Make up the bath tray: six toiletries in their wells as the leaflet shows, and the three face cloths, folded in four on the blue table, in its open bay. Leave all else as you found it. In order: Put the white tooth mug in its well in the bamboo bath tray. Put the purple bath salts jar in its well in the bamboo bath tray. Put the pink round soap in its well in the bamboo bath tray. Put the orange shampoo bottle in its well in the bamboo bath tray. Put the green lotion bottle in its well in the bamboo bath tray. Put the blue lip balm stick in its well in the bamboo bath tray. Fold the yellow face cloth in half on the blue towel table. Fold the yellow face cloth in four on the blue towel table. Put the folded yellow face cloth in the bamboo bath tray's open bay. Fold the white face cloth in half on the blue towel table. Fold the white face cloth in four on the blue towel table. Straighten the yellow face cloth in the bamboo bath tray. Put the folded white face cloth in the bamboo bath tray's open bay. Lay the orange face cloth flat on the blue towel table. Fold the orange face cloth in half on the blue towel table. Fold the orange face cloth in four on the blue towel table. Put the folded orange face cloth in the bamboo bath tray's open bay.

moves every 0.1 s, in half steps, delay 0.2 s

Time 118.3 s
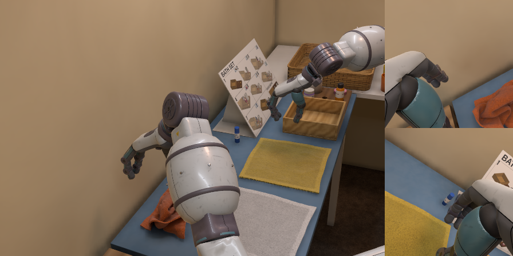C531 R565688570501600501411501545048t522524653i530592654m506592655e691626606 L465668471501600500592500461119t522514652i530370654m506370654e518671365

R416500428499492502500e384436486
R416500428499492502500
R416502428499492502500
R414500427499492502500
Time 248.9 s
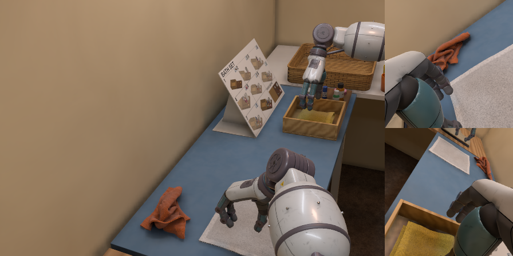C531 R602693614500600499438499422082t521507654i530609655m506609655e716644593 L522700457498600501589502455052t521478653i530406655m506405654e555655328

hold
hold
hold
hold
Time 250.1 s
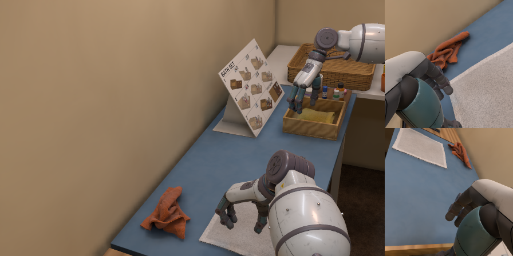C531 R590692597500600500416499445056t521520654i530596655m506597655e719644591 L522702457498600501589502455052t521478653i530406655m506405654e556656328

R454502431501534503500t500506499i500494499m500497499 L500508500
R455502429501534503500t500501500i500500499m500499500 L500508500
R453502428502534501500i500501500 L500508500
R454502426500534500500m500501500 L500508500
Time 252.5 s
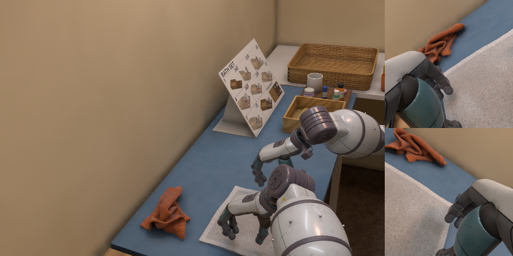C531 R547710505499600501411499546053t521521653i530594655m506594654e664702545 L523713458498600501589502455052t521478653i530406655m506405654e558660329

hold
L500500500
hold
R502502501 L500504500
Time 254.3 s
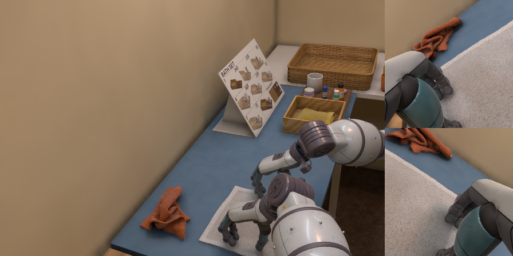C531 R547719505499600501411499546053t521521653i530594655m506594654e668703544 L523719458499600501589502455052t521478653i530406655m506405654e560663329

R500508500 L500508500
R500508500 L500506500
R500508500 L500506500
R500508500 L500508500
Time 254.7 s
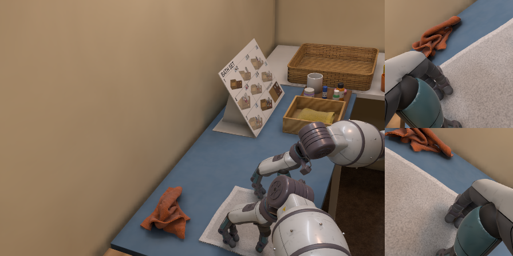C531 R547720505499600501411498546053t521521653i530594655m506594654e669703543 L523720458499600501589502455052t521478653i530406655m506405654e560663329

R500508500
hold
hold
Rm500500501 Li499500500
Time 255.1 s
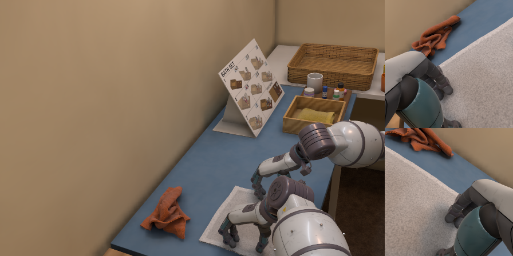C531 R547721505499600501411498546052t521522653i530594655m506594655e669704543 L523721458499600501589501455052t521478653i530406655m506405654e561663329

Lt501501500
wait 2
Rt500504500i500496500m500496500 Lt500497500i500504500m500503500
Rt500505500i500494500m500495500 Lt500496500i500505500m500505500
Rm500495500 Li500505500
Rt500505500i500494500m500495500 Lt501496500i500505500m500505500
Ri500494500m500495500 Lt501496500i500505500m500505500
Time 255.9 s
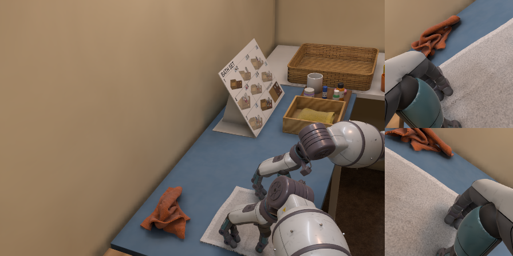C531 R547721505499600501411498546045t521524653i530589655m506590654e669704543 L523721458499600501589501455046t521476653i529410655m506410654e561663329

Rt500505500i500494500m500495500 Li500505500m500505500
Rt500505500i500494500m500495500 L498508499t500496500i500505500m500505500
R499506502t500505500i500494500m500495500 Lt500496500i501505500m500505500
Rt500506500i500494500m500495500 L498506499t500495500i501506500m500505500
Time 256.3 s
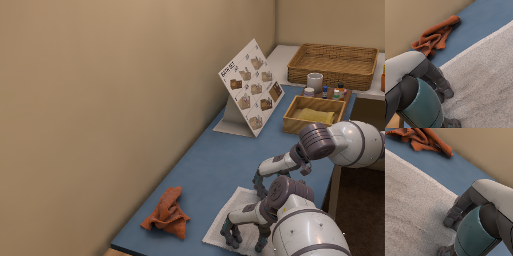C531 R547721505499600501411499546035t521527654i530583655m506584654e669704543 L523721458499600501589502455038t521474653i529416655m506415654e561663329

Rt500506499i500493499m500495500 Li500506500m500505500
Rt500506499i500493499m500495500 Lt500495500i500506500m500505500
Rt500506500i500494500m500495500 Lt500495500i500506500m500505500
Ri500496500m500496500 Lt500495500i500506500m500505500
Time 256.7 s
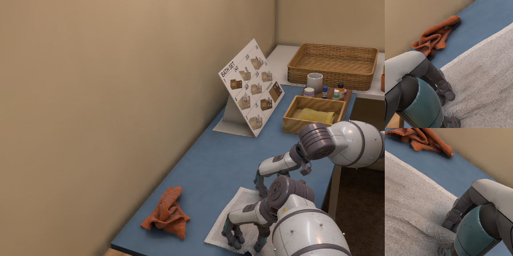C531 R547721505499600501411499546022t521533653i530575654m506577654e669704543 L523721458499600501589501455028t521471653i530422655m506422654e561663329

R500508500t500504500i500495500m500496500 Lt500494500i500506500m500505500
Rt500506500i500495500m500496500 Lt500494500i500506500m500505500
Rt500506500i500495500m500496501 Lt500494500i500507500m500505500
R499506502t500506500i500494500m500496501 Lt500494500i500507499m500505500
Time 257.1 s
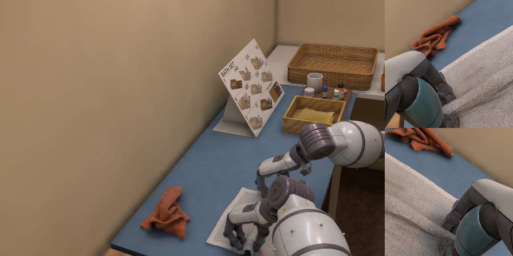C531 R547721505499600501411498546012t521538653i530569655m506571654e669704543 L523721458499600501589502455016t521465653i530429655m506428654e561663329

Rt500506500i500494500m500495500 Lt500494500i500507499m500505500
R499508502t500507500i500494499m500495500 Lt500494500i500506499m500505500
Rt500508500m500495500 Lt500498499m500505500
Rt500503499i500497499m500495500 Lt500498499m500505500
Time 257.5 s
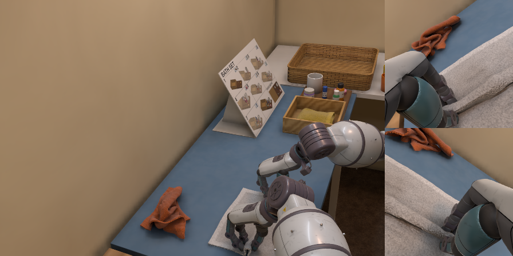C531 R547721505499600501411498546004t521542654i530565655m506567655e669704543 L523721458499600501589502455007t521461654i530435655m506433654e561663329

Rt500510497i500493498m500498499 Lt501491498i499505498m500501499
R500508500t501520494i499487495m500495497 Lt501481495i499510496m501503497
Rt503528491i498482493m501493496 Lt502473492i499515494m501505496
Rt503530489i498481492m501492496 Lt502473491i499517493m501506497
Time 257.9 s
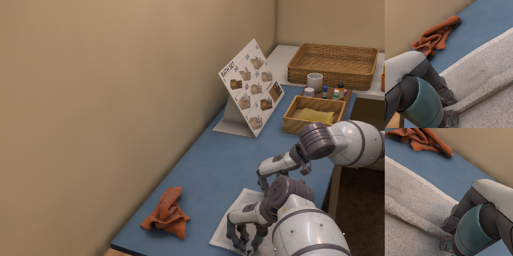C531 R547720505499600501411499546001t521543654i530564655m506564655e669704543 L523721458499600501589502455003t522460654i530437655m506436654e561663329

hold
Lt502474491
Lm500506497
Lt502473491
R498508503
hold
Li498518492m500507497
L497508501
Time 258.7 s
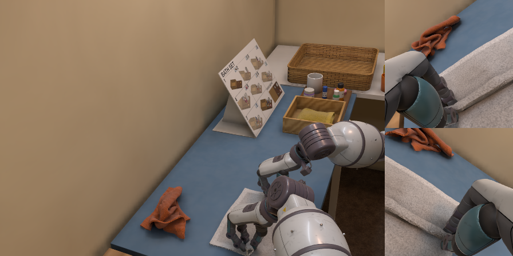C531 R547721505499600501411499546000t519544654i526564655m506563654e669704543 L523721458499600501589502455001t522458654i530437655m506437653e561663329

hold
hold
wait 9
R501498503 L497498498
R501488503 L498486499
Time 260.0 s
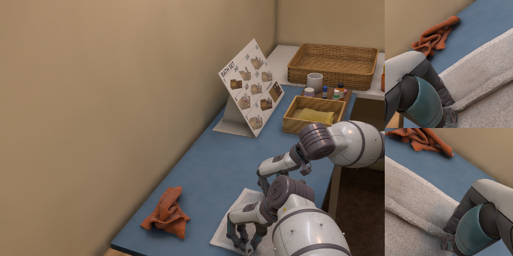C531 R547721505499600500411499546000t519544654i526564655m506563654e669704543 L523721458499600501589502455001t520458654i525436655m505438653e561664329

R501472503502498501500 L499470502499500502500
R503458502 L504458505
R509452505 L508454507
R511456509 L513456510
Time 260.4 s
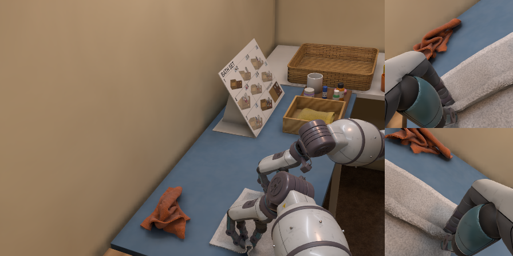C531 R547717505498600501411498545000t519544654i526564655m506563654e668704543 L523717458498600501589502455001t520458654i525436655m505438653e560663329

R514456512 L514456512
R516458516 L516458516e481492517
R519460515e497488521 L518460517498500499500
R521462516 L522460519
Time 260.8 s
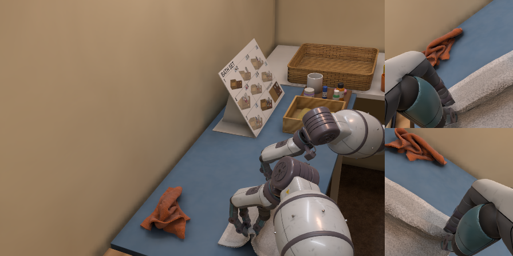C531 R550706507498600501411498545000t519544654i526564655m506563654e666702546 L526707461498600501589502455001t520458654i525436655m505438653e557661332

R520460518498500499500 L522460519
R520462518 L522462519
R520462518499500497500 L520460518
R520460518 L520460518499500497500
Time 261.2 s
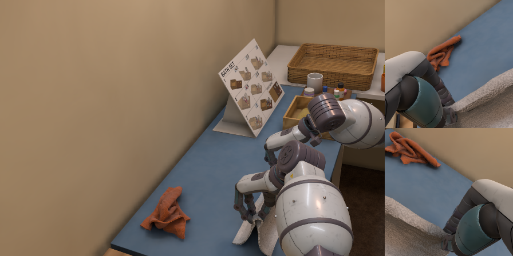C531 R554699510498600500411498545000t519544654i526564655m506563654e666699550 L530698464498600500589502455001t520458654i525436655m505438653e554661337

R520460518 L522462519
R521462516 L520462518
R518470512 L516468516
R512478511 L512476511e486492517
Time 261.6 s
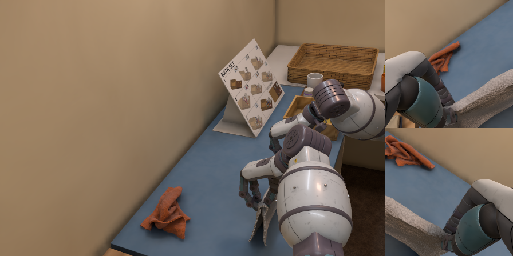C531 R558690514499600500411499545000t519544654i526564655m506563654e666697553 L534690468499600500589501455001t520458654i525436655m505438653e551661342

R506488506
L502496501
hold
hold
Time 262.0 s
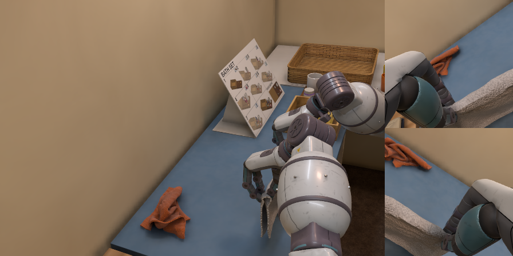C531 R559687515499600500411499545000t519544654i526564655m506563654e666696554 L536687470499600500589501455001t520458654i525436655m505438653e549660345

hold
hold
hold
hold
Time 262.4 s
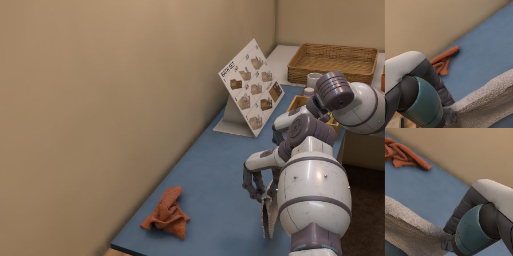C531 R559687515499600500411499545000t519544654i526564655m506563654e666696554 L536687469499600500589500455001t520458654i525436655m505438653e549660345

hold
hold
hold
hold
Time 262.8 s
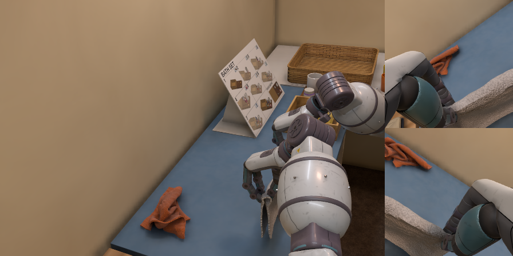C531 R559687515499600500411499545000t519544654i526564655m506563654e666696554 L536687469499600500589500455001t520458654i525436655m505438653e549660345

hold
hold
hold
hold
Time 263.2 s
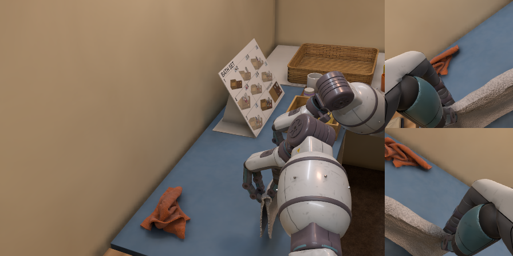C531 R559687515499600500411499545000t519544654i526564655m506563654e666696554 L536687469499600500589500455001t520458654i525436655m505438653e549660345

hold
hold
hold
hold
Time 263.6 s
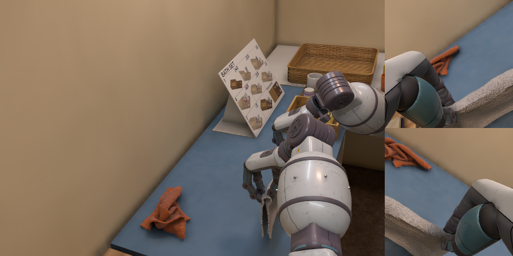C531 R559687515499600500411499545000t519544654i526564655m506563654e666696554 L536687469499600500589500455001t520458654i525436655m505438653e549660345

R494506503499500497500 L494506503498500499500
R487514507 L487512507499500497500
R478522511497500496500 L480522512498500495500
R473526515497502496500 L473526515
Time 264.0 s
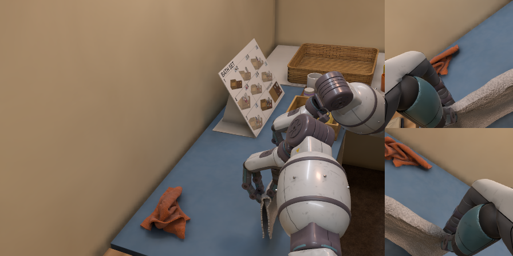C531 R558689516500600500411500545000t519544654i526564655m506563654e665696554 L535688470500600499589499455001t520458654i525436655m505438653e549660345

R468528517497502496500 L469530515497500496500
R468528517497500496500 L467528514497500496500
R468526517497500494500e485494503 L468526517498500495500
R468526517495500493500 L468526517498500492500
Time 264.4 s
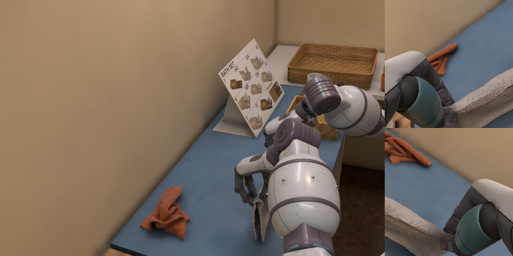C531 R552694519504600498411504546000t519544654i526564655m506563654e663697553 L529694473504600498589496455001t520458654i525436655m505438653e549662348

R466526516495500493500 L467526518498500492500
R466528516497500494500 L465528517497500494500
R467524518497500494500 L466526516497500494500
R470526517497500494500 L466526516497500494500
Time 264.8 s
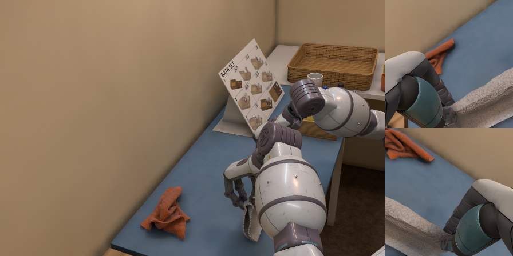C531 R547699522509600496412510546000t519544654i526564655m506563654e660696553 L524699476509600496589490455001t520458654i525436655m505438653e548662351

R468526517497500494500 L466524516497500494500e490496522
R468526517497500494500 L468526517497500494500
R467526518497500494500 L468526517497500494500
R468530517495500493500 L468530517498500492500
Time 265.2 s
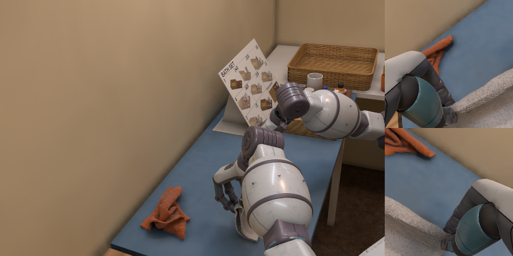C531 R540704525514599493412516545000t519544654i526564655m506563654e654695552 L516704479514599493588484455001t520458654i526437655m505438653e546662357

R468528517495500493500 L466528516496500491500
R468528517495500493500 L468528517495500493500
R469530515496500491500 L468528517495500493500
R469530515496500491500 L468528517497500494500
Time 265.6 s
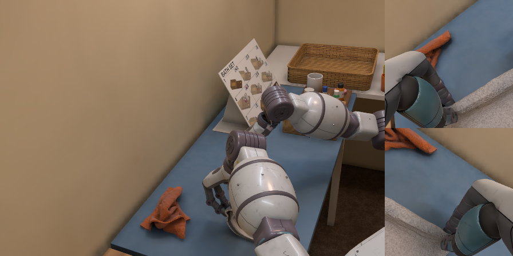C531 R534710529520597490413523545000t519544654i526564655m506563654e649694551 L510710483520597489586477455001t520458654i526437655m505438653e545663363

R468528517497500494500 L469528515498500492500
R471528516497500494500 L470528513498500492500
R475524511497500494500 L474524513497500494500
R482516508497500496500 L481516510497500496500
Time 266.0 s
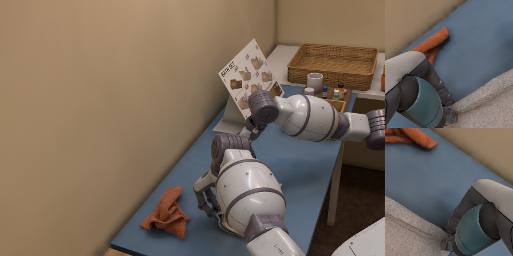C531 R528716532526596487415529544000t520544654i526564655m506563654e643693549 L504716486526596487585471456001t520458654i526437655m505438653e544664369

R492510507 L491510504
R498502503500500500500
hold
hold
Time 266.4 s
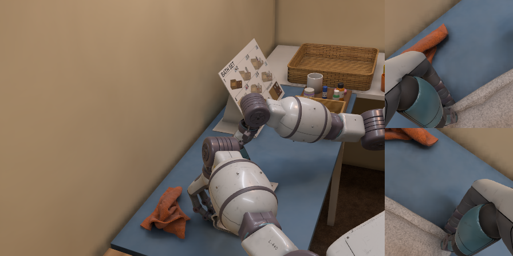C531 R525718533528595486416531544000t520544654i526564655m506563654e641692549 L502718487528595486584469456001t520458654i526437655m505438653e543664372

R500502500 L500500500
hold
hold
hold
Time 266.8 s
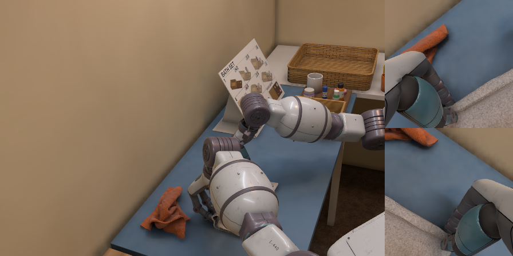C531 R525718533528595486416531544000t520544654i526564655m506563654e641692549 L502718487528595486584469456001t520458654i526437655m505438653e543664372

R500502500
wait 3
R499498502 L499498502i503518493
R499496502t503518494i504490497m500502499 L497498501t503483494i504509496m501498499
R497496501t502497498i504511500m499516501 L497496501t501502498i504488500m501487500
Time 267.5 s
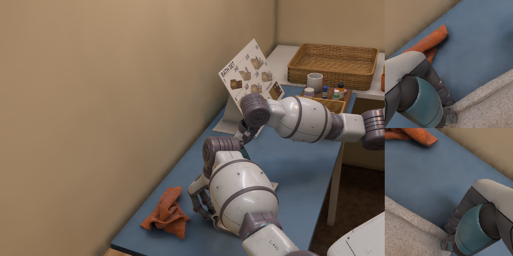C531 R525719533528595486416531544000t520544654i526564655m506563654e641692548 L502718487528595486584469456001t520458654i526437655m505438653e543664372

R497496501t501483499i502523501m500522501 L497496501t500516500i502474500m500473502
R497496501t501480499i501527499m500518500 L497496501t499519500i500475500m500477501
R497496501i500519499m500515500 L497496501i500482500m500484501
R497496501t500494500i500507499m500508500 L497496501t500505500i500494500m500494500
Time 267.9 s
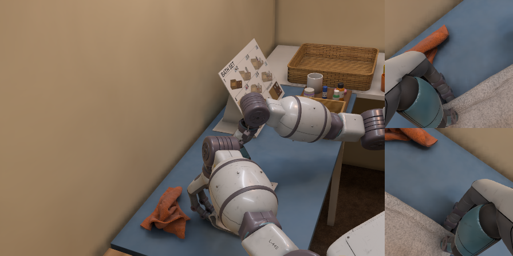C531 R525718533528595486416531544024t521535653i529579656m506580655e640692549 L501718487528595486584469456027t521466653i530420655m506419654e543664372

R497496501i500501500 Lm500498500
R497496501 L497496501
R497496501
hold
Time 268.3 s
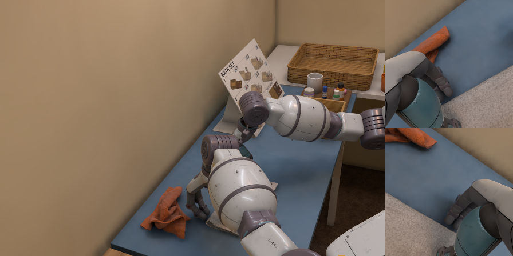C531 R524717533528595486416531544046t521525653i530591655m506591655e640692549 L501717487528595486584469456046t521475653i530409655m506409655e543664373

hold
hold
hold
hold
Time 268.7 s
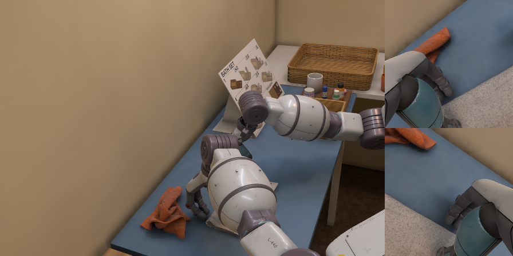C531 R524717533528595486416531544046t521525653i530591655m506591655e639691549 L501717487528595486584469456046t521475653i530409655m506409654e543663373

R501498498
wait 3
R501486498503496504500t500499500i500501500m500501500 L500494500t500501500i500499500m500499500e495492497
R502470497502490508500t500496500i500505500m500505500 L500486500501500503500t500503500i500497500m500497500
R504448493506482515500t500492500i500508500m500508500 L499474497502498505500m500497500
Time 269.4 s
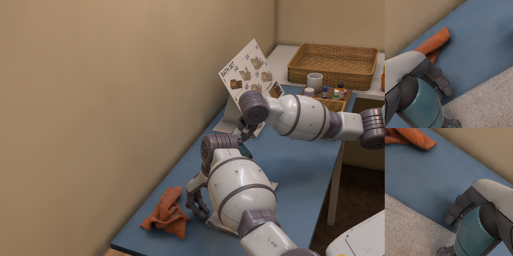C531 R524716533527595487415531543046t521525653i530591655m506591655e640691549 L501716487528595486584469456046t521475653i530409655m506409654e542663373

R507440488506476517500t500491500i500509500m500509500 L500470496503498506500
R507448479505472516500 L500468496503500506500
R505468475502470513500e516492520 L500468496503500506500
R503484479500470509500e514492519 L498470495503500506500
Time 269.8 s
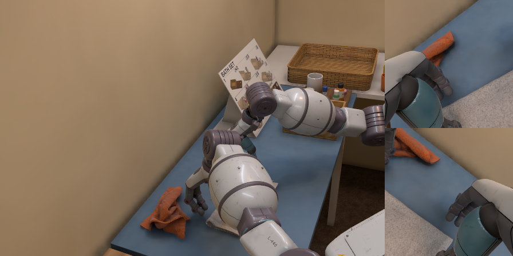C531 R525705531518598494407519530064t521516653i530600655m506601655e643690553 L500711487524596488586473456052t521478653i530406655m506406655e542661370

R500490484499468506500 L497470494503500506500
R502494485497468505500 L496470491503500506500
R503496486497468505500 L495470488503498506500
R503498486495468504500 L491472483503498506500
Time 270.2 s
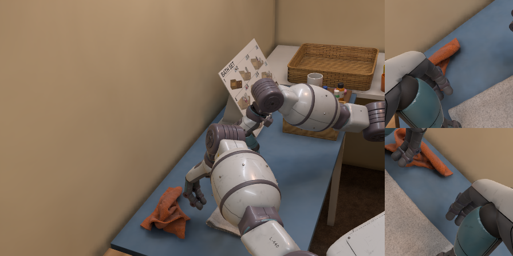C531 R525703527514599498401514509066t521515653i530601655m506601655e645688556 L500705486519598490587478456052t521478653i530406655m506406655e541660367

R502498485498466503500 L489476483503500506500
R503498483498466503500 L486480481503500506500
R502498480497468505500 L487484479503498506500
R503500481497468505500 L484488475503496506500
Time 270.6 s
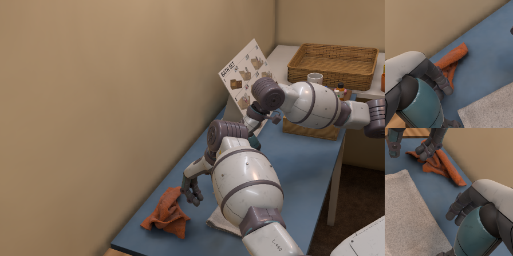C531 R525702524512599500402512485066t521515653i530601655m506601655e646687559 L497700482514599493588484456052t521478653i530406655m506406655e541658363

R503498479497468505500 L484488475502496505500e501488473
R503498479498468503500 L482490474502498505500
R503498479498468503500 L481490476502498505500
R503500481498466503500 L482494474503498504500
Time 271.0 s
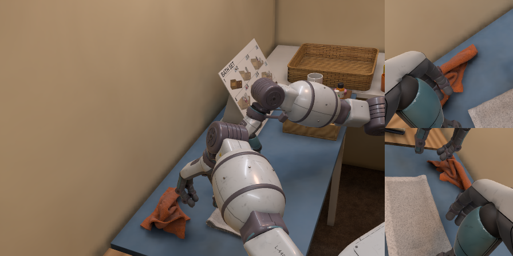C531 R526702520508600501407508464066t521515653i530601655m506601655e646685560 L494697477510599495590488458052t521478653i530406655m506406655e542656358

R503500483497466505500 L481490476503498504500
R502500485497468505500 L482490474503498504500
R502500485497468505500 L484490475502498505500
R502498485498468503500 L484492475502498505500
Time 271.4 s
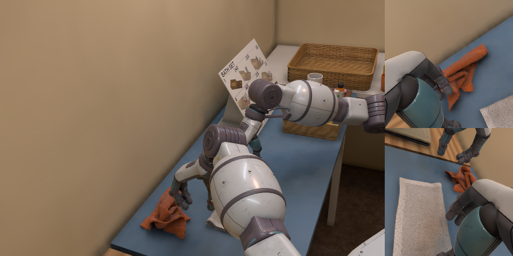C531 R526702516505600501418505443066t521515653i530601655m506601655e646684561 L490695473508600496591492459052t521478653i530406655m506406655e543655353

R503500486498466503500 L482492474502498505500
R503502486498466503500 L481492476503498504500
R502504485498468503500 L481490476503498504500
R500514475496468503500 L481490476503498506500
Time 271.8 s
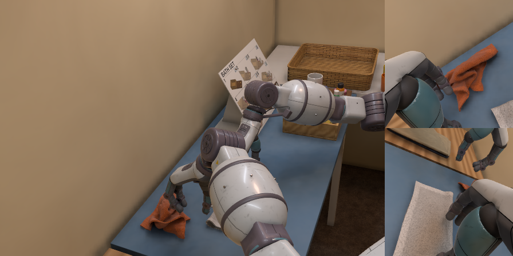C531 R527702513502600501434502425066t521515653i530601655m506601655e643683562 L486694468504600498591495460052t521478653i530406655m506406655e544654348

R502524464496470503500 L482490474
R502530467496474503500 L487494479503498504500
R500526479499482502500 L488494484e502490485
R499518493500490500500 L495498493e499492490
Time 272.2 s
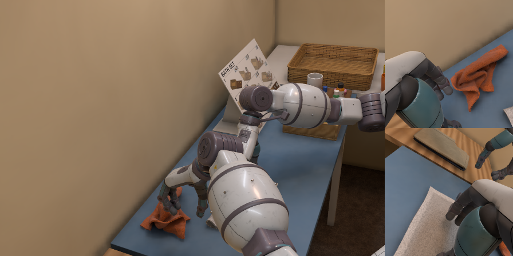C531 R527705508500600499449499414066t521515653i530601655m506601655e641683561 L483692463501600499592499461052t521478653i530406655m506406655e545653345

hold
hold
hold
hold
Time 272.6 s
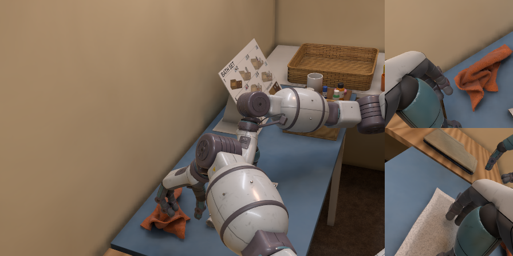C531 R527708506499600499455499411066t521515653i530601655m506601655e640684559 L482692462501600500592499461052t521478653i530406655m506406655e545652343

R500506500
R500514500
R501522498497500501500
R501528498
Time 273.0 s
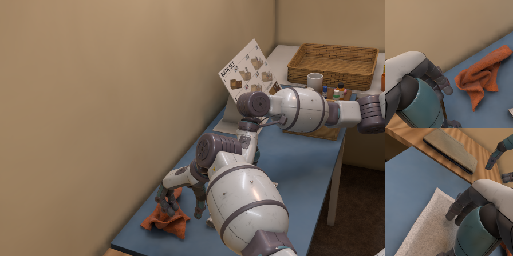C531 R527709506499600499454499411066t521515653i530601655m506601655e640684559 L482691462501600500592499461052t521478653i530406655m506406655e545652343

R500530500
R500530500
R500524500
R500518500
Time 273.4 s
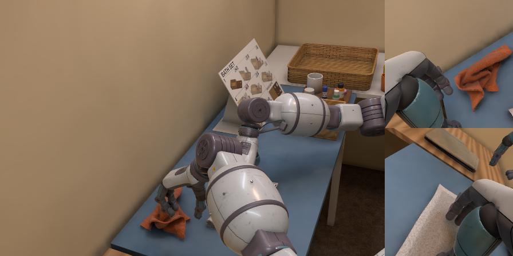C531 R527715506499600498454498411066t521515653i530601655m506601655e642686558 L482691462501600500592499461052t521478653i530406655m506406655e545652343

R500510500
hold
hold
hold
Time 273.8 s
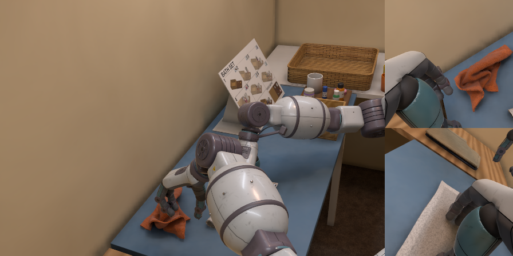C531 R527718506499600498454498411066t521515653i530601655m506601655e642686558 L482691462501600500592499461052t521478653i530406655m506406655e545652343

hold
R500502500
R500506500
R500508500
R500508500
R500508500
